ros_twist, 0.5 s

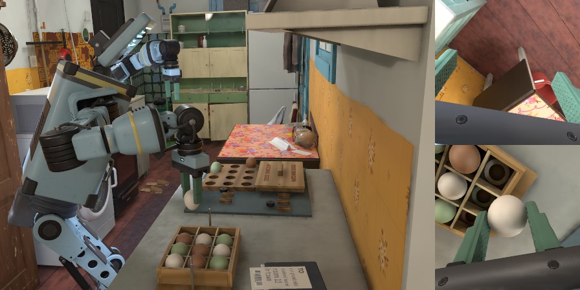R 206 -621 134, 0 0 -100, -21 98 0, 42. L 430 169 294, 0 0 -100, 0 100 0, 110. Base. Camera -148 -1580 540, 40 88 -25, 91 -42 -3

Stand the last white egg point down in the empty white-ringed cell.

right_twist: {linear: {x: -0.037, y: -0.029, z: -0.040}, angular: {x: 0.00, y: 0.00, z: 0.00}}
right_gripper: {position: 0.038}
left_twist: {linear: {x: 0.000, y: 0.000, z: 0.000}, angular: {x: 0.00, y: 0.00, z: 0.00}}
left_gripper: {position: 0.110}
cmd_vel: {linear: {x: 0.000, y: 0.000}, angular: {z: 0.000}}
